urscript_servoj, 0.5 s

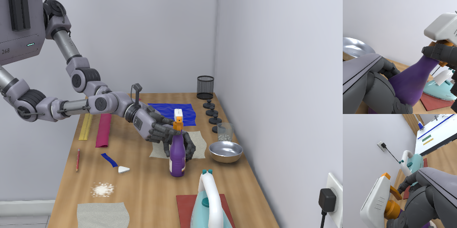R joints 37 -15 68 151 35 -79, 780 -14 163, 78 55 -30, 54 -83 -11, 33, tips 15 13 125, 23 78 126, 5 44 72, -11 40 64, -27 37 58. L joints 43 -15 43 27 -16 36, 783 4 70, 48 -81 -34, -87 -50 -3, 45, tips 15 -15 124, 23 -75 126, 5 -75 125, -13 -75 121, -33 -70 109. Torso joints 402. Base. Camera 1440 -1183 767, -46 80 -38, 86 50 1
servoj([0.6503, -0.2669, 1.1905, 2.6368, 0.6125, -1.3798]) # right
rq_move(168) # right
set_thumb([0.015, 0.013, 0.125]) # right
set_index([0.023, 0.078, 0.126]) # right
set_middle([0.005, 0.044, 0.072]) # right
set_ring([-0.011, 0.040, 0.064]) # right
set_little([-0.027, 0.037, 0.058]) # right
servoj([0.7545, -0.2684, 0.7490, 0.4715, -0.2716, 0.6354]) # left
rq_move(136) # left
set_thumb([0.015, -0.015, 0.124]) # left
set_index([0.023, -0.075, 0.126]) # left
set_middle([0.005, -0.075, 0.125]) # left
set_ring([-0.013, -0.075, 0.121]) # left
set_little([-0.033, -0.070, 0.109]) # left
set_torso([0.402])
set_base([0.000, 0.000, 0.0000])

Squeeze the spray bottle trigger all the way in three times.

servoj([0.6500, -0.2680, 1.1901, 2.6260, 0.6065, -1.3726]) # right
rq_move(222) # right
set_thumb([0.018, 0.054, 0.113]) # right
set_index([0.021, 0.045, 0.115]) # right
set_middle([0.005, 0.044, 0.067]) # right
set_ring([-0.011, 0.040, 0.060]) # right
set_little([-0.027, 0.037, 0.054]) # right
servoj([0.7548, -0.2679, 0.7486, 0.4726, -0.2715, 0.6347]) # left
rq_move(175) # left
set_thumb([0.016, -0.038, 0.120]) # left
set_index([0.022, -0.062, 0.123]) # left
set_middle([0.005, -0.069, 0.124]) # left
set_ring([-0.013, -0.073, 0.121]) # left
set_little([-0.033, -0.069, 0.109]) # left
set_base([0.000, 0.000, -0.0001])
